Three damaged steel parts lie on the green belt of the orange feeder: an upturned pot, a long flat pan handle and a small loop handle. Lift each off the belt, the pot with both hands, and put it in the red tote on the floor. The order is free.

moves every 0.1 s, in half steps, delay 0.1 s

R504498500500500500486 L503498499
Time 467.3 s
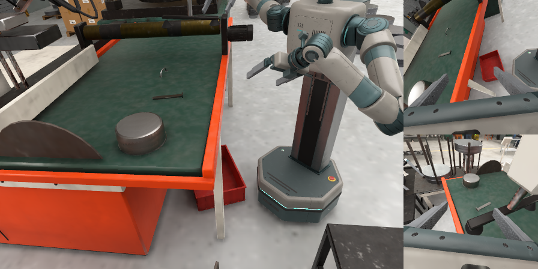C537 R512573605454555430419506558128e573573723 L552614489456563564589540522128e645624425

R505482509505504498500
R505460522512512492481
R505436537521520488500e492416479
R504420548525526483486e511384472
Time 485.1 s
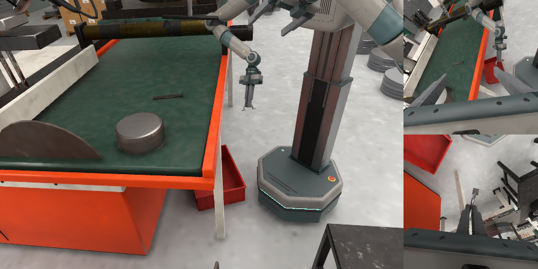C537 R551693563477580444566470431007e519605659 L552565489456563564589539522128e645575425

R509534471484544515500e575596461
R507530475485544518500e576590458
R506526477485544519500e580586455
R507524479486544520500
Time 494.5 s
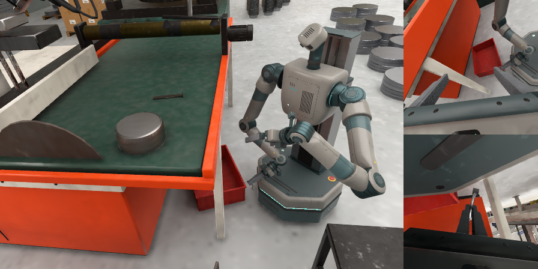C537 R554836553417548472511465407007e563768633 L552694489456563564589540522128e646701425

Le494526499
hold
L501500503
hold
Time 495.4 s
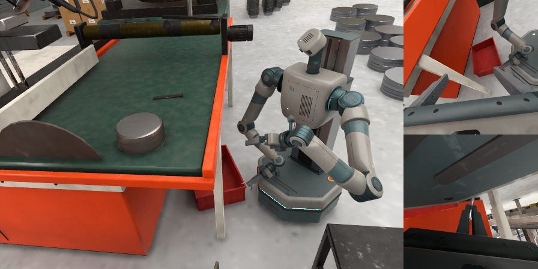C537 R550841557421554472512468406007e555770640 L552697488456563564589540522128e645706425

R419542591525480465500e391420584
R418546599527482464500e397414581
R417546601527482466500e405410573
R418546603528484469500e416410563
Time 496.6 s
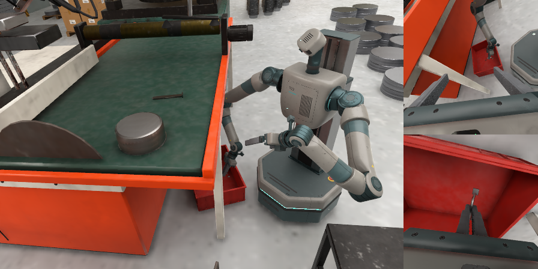C537 R512863605462592489527500404007e522736665 L552697489456563564589539522128e645706425

R435544620519494491500e488482503
R437544623520494494500e493490501
R439542624520494496500e496496498
R445542626517492497500e500502496
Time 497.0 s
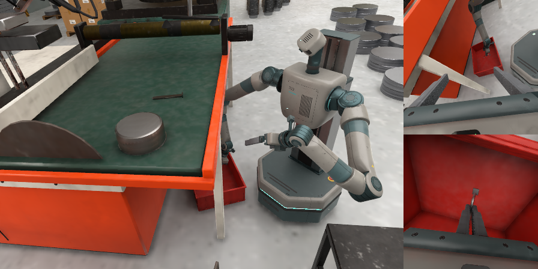C537 R499872628468595500531510405007e519732666 L552697489456563564589539522128e645706425

R449544626517490497500
R453548623517490497500
R459556613515490496500
R468564595512490497500
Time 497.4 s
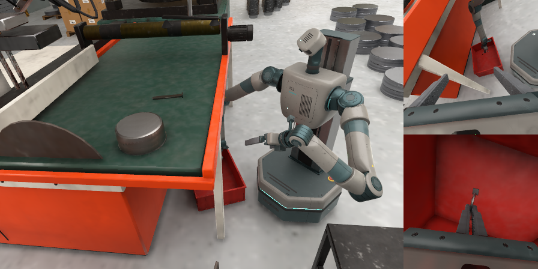C537 R492879646470595506536517408007e520734665 L552697489456563564589539522128e645706425

R479568570510492498500
R488568545507494499500
R494558523
R498546510
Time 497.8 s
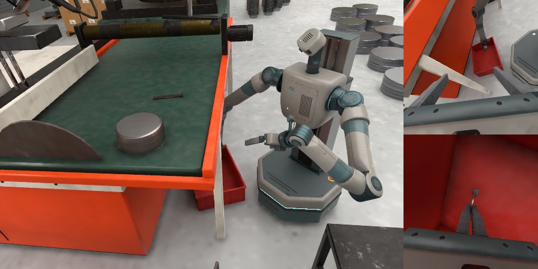C537 R487891660472595510541522411007e525744658 L552697489456563564589539522128e645706425

R498528504
R500512500
hold
hold
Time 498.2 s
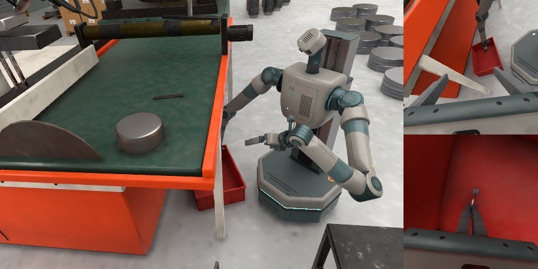C537 R487897661472595511541523412007e530751651 L552697489456563564589539522128e645706425

hold
R503500499500500500522
hold
hold
hold
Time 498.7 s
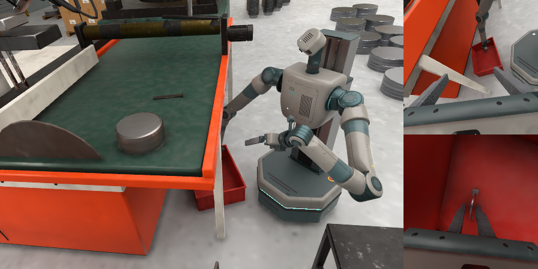C537 R487897661472595511541523412029e530752651 L552697489456563564589539522128e645706425

R502480501498500499500
R502450496495498498500
R500426487485494495500
R500418471473488492500
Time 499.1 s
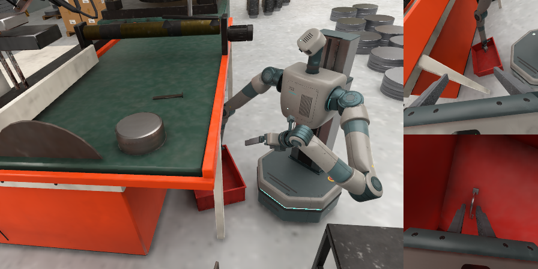C537 R487893661472596510542521412029e528748654 L552697489456563564589539522128e645706425

R504426453464484492500
R510440439458482492500
R519450425456482495500
R525456412456486500500
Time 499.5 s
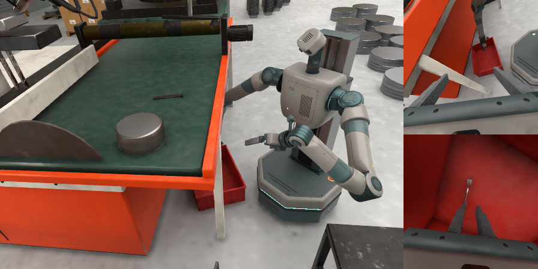C537 R488882653477597489550502413029e525736669 L552697489456563564589539522128e645706425

R531458404458490505500
R534454401462494511500
R537452398467498516500
R541446396471504520500
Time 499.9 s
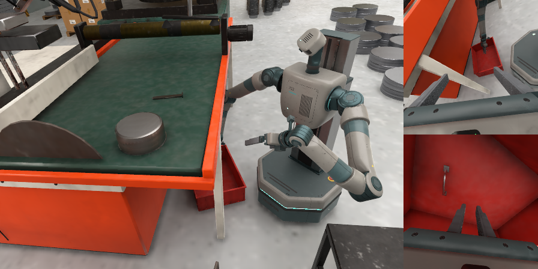C537 R494876637476591466555484418029e533735680 L552697489456563564589539522128e645706425

R545440391475508521500
R545432391480510524500e621542542
R543428392484512526500e619546528
R541424391488514525500e612548514
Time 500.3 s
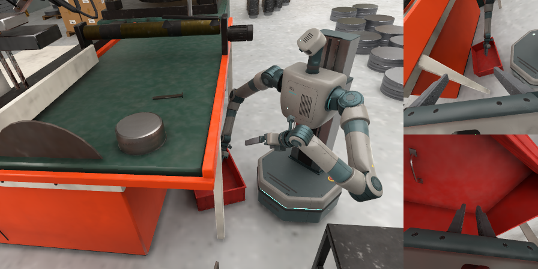C537 R501866619465582456554479418029e551741689 L552697489456563564589539522128e645706425

R543422392490514526500e607550501
R542420394493516525500e602552489
R541420396494516523500e594554477
R541418396497516521500e586556466
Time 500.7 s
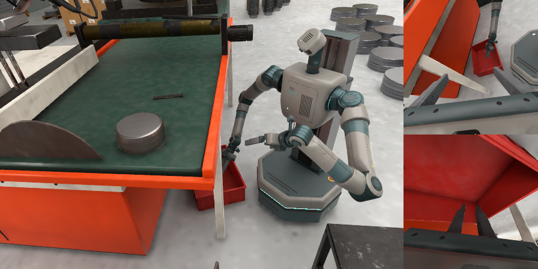C537 R509852599448573456549483414029e572750690 L552697489456563564589539522128e645706425

R540416397500514520500e579556457
R540414397500516520500e573558445
R541414400502516519500e571558436
R541414400503516517500
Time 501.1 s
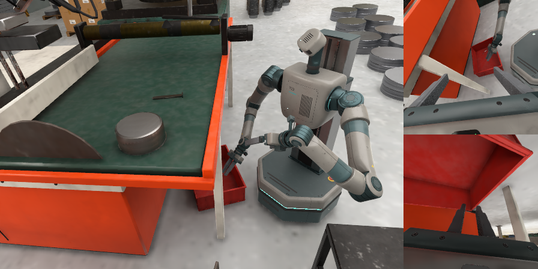C537 R515840584438568460544488411029e581757685 L552697489456563564589539522128e645706425

R538412401505514518500
R538412403506514516500
R537412405507514514500e559556395
R534418415508514512500e550550395
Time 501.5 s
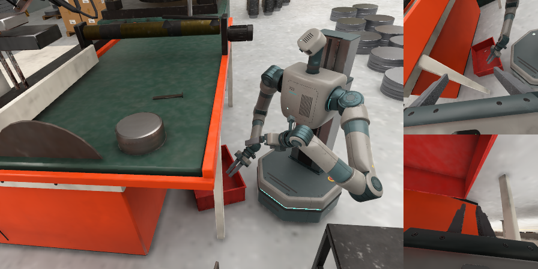C537 R523824566428563469536495407029e595769667 L552697489456563564589539522128e645706425

R530428426506512511500e539540404
R521450450
R510472474502504505500
hold
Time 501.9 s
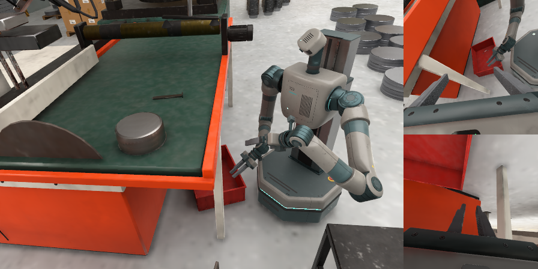C537 R526814556424560475531500405029e600775655 L552697488456563564589540522128e645706425

R501498498500502500500
hold
hold
R500498500
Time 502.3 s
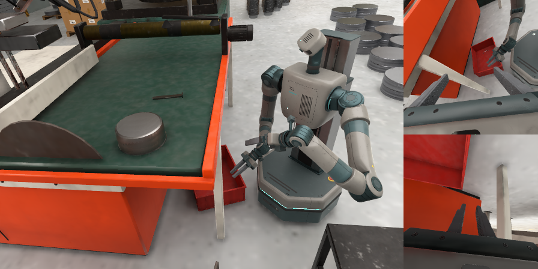C537 R526814556424560476530500405029e601775654 L552697488456563564589540522128e645706425

R500494500 L501494503
R502486501e499488502 L501486503e500488500
R502478501e499478502 L501478503e500478500
R502470501e499468502 L501470503e502470501
R499464502e500462500 L502462501e502464501
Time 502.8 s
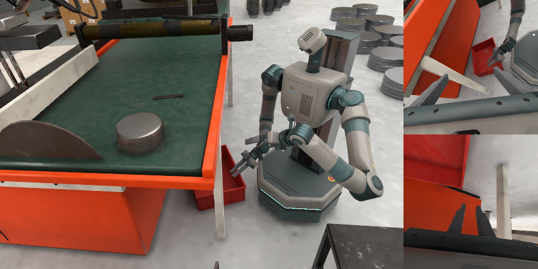C537 R527812556424560476530500405029e601773654 L552695489456563564589540522128e645705425

R499456502e500454500 L502454501e500456500
R499448502e500448500 L502446501e500448500
R500440500e500446500 L501438503e498444499
R500432500e498446499 L501432503e496440500
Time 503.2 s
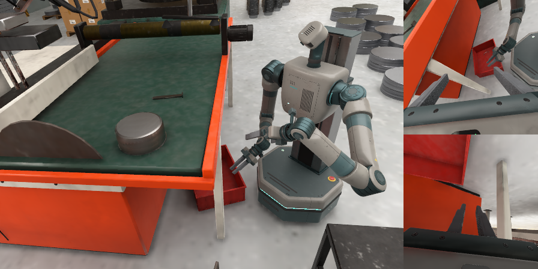C537 R526804556424560476530500405029e601766654 L552687488456563564589540522128e645698425

R500434500e498446499 L499434502e496440500
R502436501e500446500 L499436502e496442500
R502442501e500446500 L501442503e498446499
R502444501e500446500 L501444503e500446500
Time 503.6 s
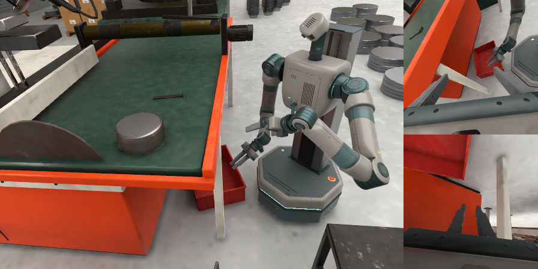C537 R526794556424560476530500405029e601757654 L552676488456563564589540522128e645688424

R500446500e500446500 L501444503e500446500
R499444502e500446500 L501444503e500446500
R499446502e500446500 L501446503e500448500
R499444502e500446500 L502444501e500448500
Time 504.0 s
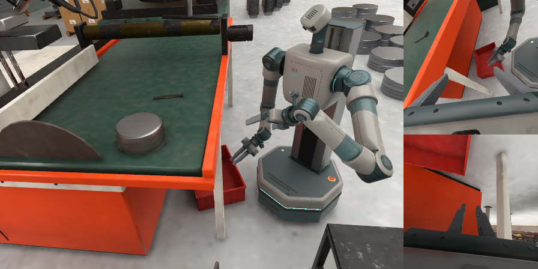C537 R526785556424560476530500405029e601748654 L552667489456563564589540522128e645678424

R502446501e498446499 L502446501e500448500
R502444501e498446499 L502442501e500446500
R502446501e498446499 L501444503e500446500
R500446500e498446499 L499446502e499448502
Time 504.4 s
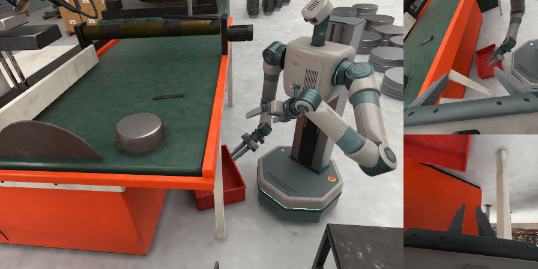C537 R527776556424560476530500405029e601739654 L552658488456563564589540522128e645669424

R500444500e498446499 L499444502e497446501
R499444502e500446500 L501444503e497446501
R499444502e500446500 L501444503e500446500
R501446503e500446500 L501446503e500448500
